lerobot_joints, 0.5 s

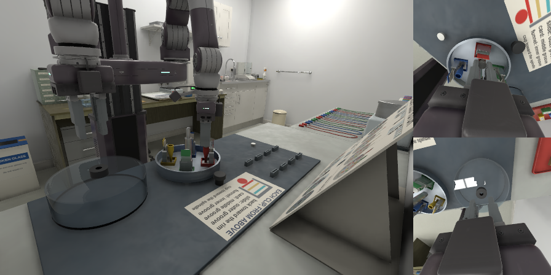R joints 14 17 38 102 0 23 -14, 385 -273 1001, 0 0 -100, 0 -100 0, 28. L joints -26 39 36 82 0 23 70, 423 15 918, 0 0 -100, 70 -71 0, 17. Torso joints 823. Base. Camera 815 -388 1129, -65 68 -34, 71 70 3
{"right_j1.pos": 14.3, "right_j2.pos": 16.8, "right_j3.pos": 38.4, "right_j4.pos": 101.8, "right_j5.pos": -0.4, "right_j6.pos": 23.2, "right_j7.pos": -13.8, "right_grip.pos": 30, "left_j1.pos": -25.6, "left_j2.pos": 39.0, "left_j3.pos": 36.1, "left_j4.pos": 81.5, "left_j5.pos": -0.1, "left_j6.pos": 23.4, "left_j7.pos": 70.2, "left_grip.pos": 18, "t1.pos": 823.4, "forward.pos": 0.0, "left.pos": 0.0, "turn_left.pos": 0.0}

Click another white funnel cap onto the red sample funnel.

{"right_j1.pos": 14.3, "right_j2.pos": 16.8, "right_j3.pos": 38.3, "right_j4.pos": 101.7, "right_j5.pos": -0.4, "right_j6.pos": 23.2, "right_j7.pos": -13.8, "right_grip.pos": 30, "left_j1.pos": -25.6, "left_j2.pos": 39.9, "left_j3.pos": 36.2, "left_j4.pos": 81.0, "left_j5.pos": -0.1, "left_j6.pos": 23.0, "left_j7.pos": 70.2, "left_grip.pos": 11, "t1.pos": 823.3, "forward.pos": -0.1, "left.pos": 0.2, "turn_left.pos": 0.0}
